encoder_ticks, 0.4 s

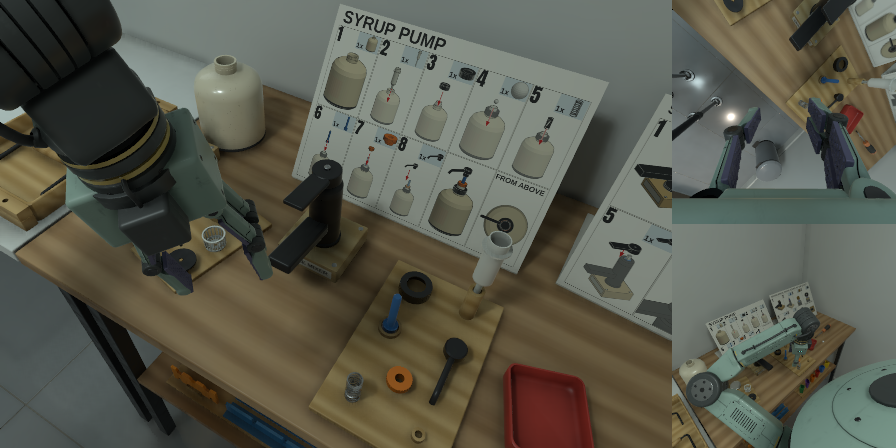R joints -32 110 52 123 -112 -106 26, 535 -198 254, 27 -7 -96, 78 -56 26, 60. Torso joints 618. Camera 384 -428 589, 56 39 -73, 62 -78 5
1681,3298,2640,3444,776,837,2348,60,618

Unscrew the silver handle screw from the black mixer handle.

1589,3286,2707,3372,888,901,2366,60,617
